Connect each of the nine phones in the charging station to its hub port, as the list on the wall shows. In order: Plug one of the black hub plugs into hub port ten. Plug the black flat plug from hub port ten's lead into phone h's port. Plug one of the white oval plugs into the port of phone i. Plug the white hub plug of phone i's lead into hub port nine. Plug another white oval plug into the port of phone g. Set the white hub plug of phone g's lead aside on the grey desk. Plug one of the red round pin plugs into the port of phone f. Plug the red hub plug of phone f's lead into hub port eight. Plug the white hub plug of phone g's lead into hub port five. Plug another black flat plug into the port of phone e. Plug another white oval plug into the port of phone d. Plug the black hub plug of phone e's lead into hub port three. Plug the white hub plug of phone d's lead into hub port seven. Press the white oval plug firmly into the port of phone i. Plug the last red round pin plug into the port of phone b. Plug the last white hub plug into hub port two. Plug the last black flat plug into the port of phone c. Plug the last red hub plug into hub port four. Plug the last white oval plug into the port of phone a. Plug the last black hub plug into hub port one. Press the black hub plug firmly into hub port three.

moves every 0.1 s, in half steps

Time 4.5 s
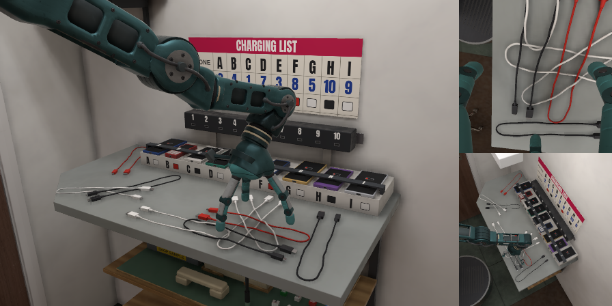C519 R509606452500600500580500561148t500416653i573542653m427542653e473523428

hold
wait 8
R500500500500502500500
R503500501503512501500t500506500i495497500m505497500
R503502503507526501500t500512500i490494500m510494500
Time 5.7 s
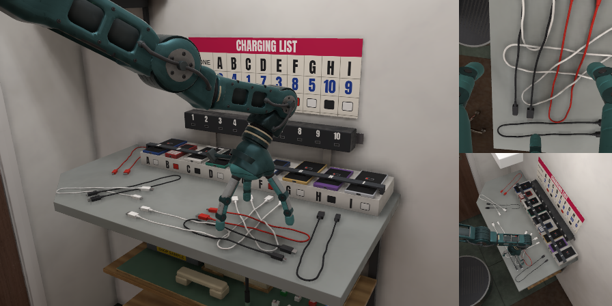C519 R509606453500600500582500558148t500417653i572541653m428541653e473522428

R505504502512544503500t500511500i490494500m510494500
R507504501515556504500t500509500i491495500m509495500
R509502505516564506500t500506500i491495500m509495500
R509504505517566508500t500505500i491495500m509495500
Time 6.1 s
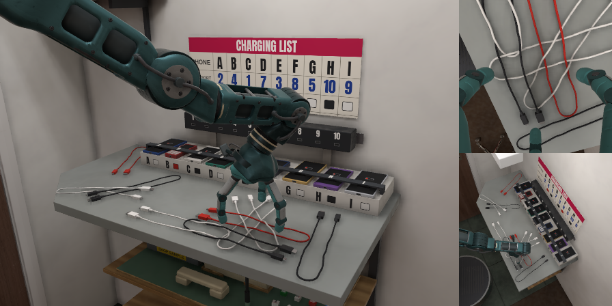C519 R510607454499599510598498521121t500430653i559534653m441534653e474528421

R509504505518566510500t500505500i491495500m509495500
R509502505518566510500t500507500i491495500m509495500
R509500505518568510500t500508500i490495500m510495500
R508502503518568510500t500508500i490494500m510494500
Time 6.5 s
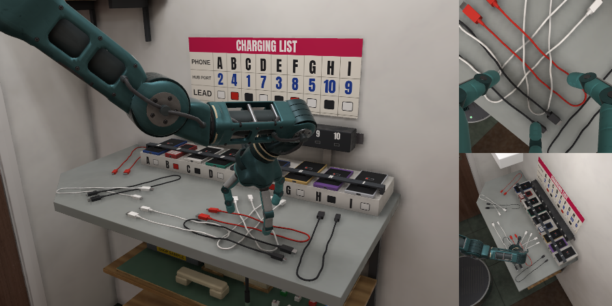C519 R513607455502597524593507465096t500440653i547527653m453527653e470536411

R508502503517566512500t500508500i490494500m510494500
R508500503517566512500t500508500i490494495m510494495
R508498503518566511500t500508500i490494490m510494490
R506498504519566513500t500508500i490494486m510494486
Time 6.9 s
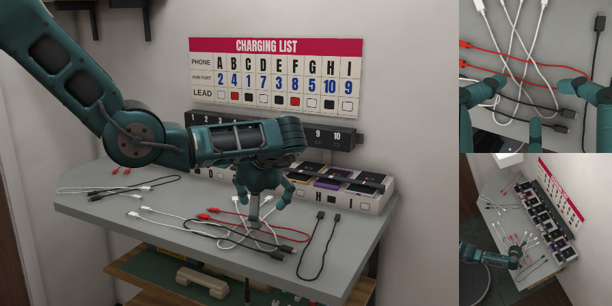C519 R514607456507594534564522426069t500449653i534519646m466519646e461545403

R506498504519566513500t500511495i490494488m510494488
R505498502519566513500t500512491i490494493m510494493
R504496500519566513500t500512488i491495497m509495497
R504494500519566513500t500512488i494497499m506497499
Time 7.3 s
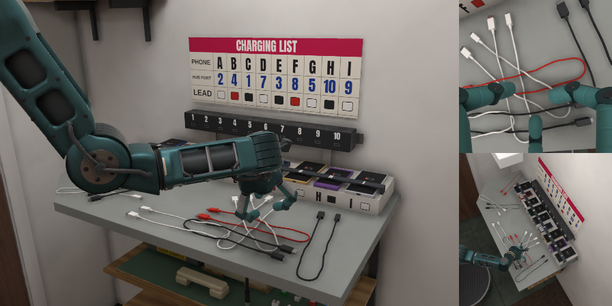C519 R516606457516590541519538409042t500464643i522513637m478513637e449553398

R503494501522566514500t500510492i495497500m505497500
R502496499521564512500t500508496i495497500m505497500
R502496499520558510500t500506499
R502496499519548509500t500505500
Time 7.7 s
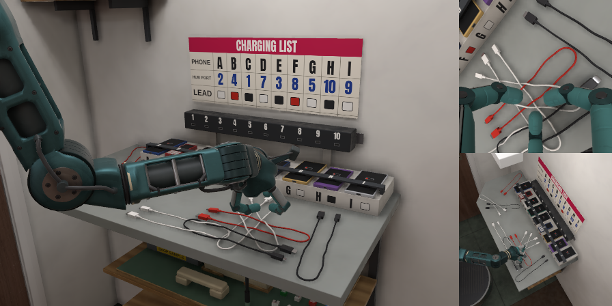C519 R517605457527585545474551418027t500474637i517510637m483510637e436558395

R502496499514536507500t500504500
R501498497511524504500t500502499i499499499m501499499
R502498499505512502500t500503498i496498497m504498497
Rt500502500i501500500m499500500
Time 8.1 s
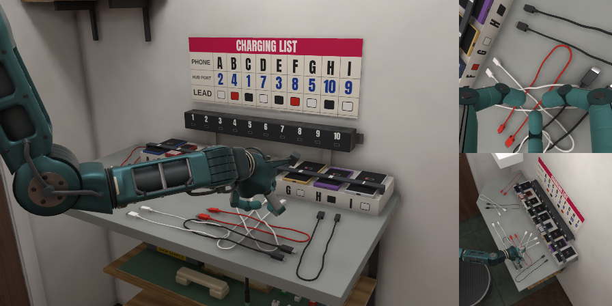C519 R517604457532583546460555427021t500478636i515509635m485509635e431559393

Rt500501499i499499499m501499499
Rt500503499i497498498m503498498
Rt500502501i501501501m499501501 B501500500
B509500500
Rt500500501 B523500500
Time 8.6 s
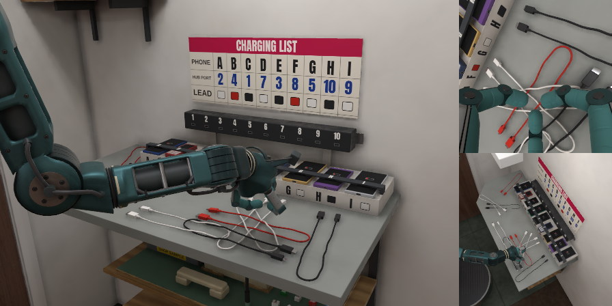C519 R518603457532583546461556427019t500481636i515509636m485509636e432559394

R503504503500500500500 B538500500
B549500500
B554500500
B552500499
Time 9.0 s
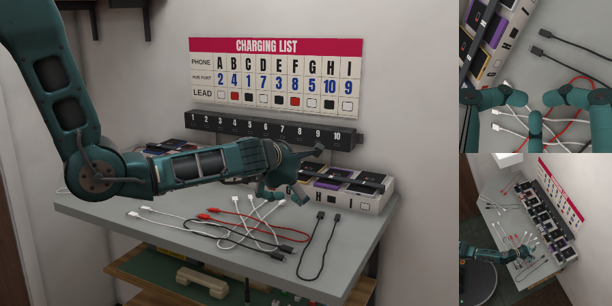C519 R534604470532583546461556427021t500481636i516509636m484509636e447559406

B545500499
B532500500
B516500500
hold
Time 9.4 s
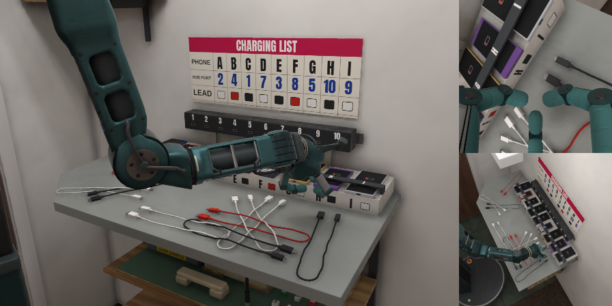C519 R546605479532583546460555427022t500481636i516509636m484509636e459559415

hold
hold
hold
hold
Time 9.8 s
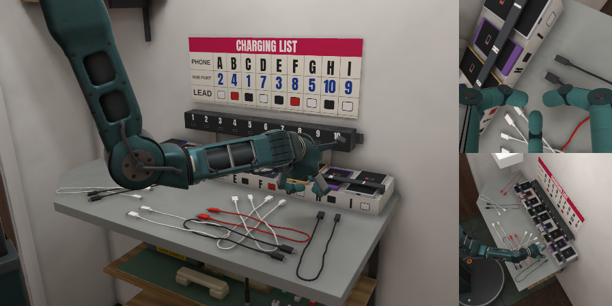C519 R545604478532583546461556427022t500481636i516509636m484509636e459559415

hold
hold
hold
hold
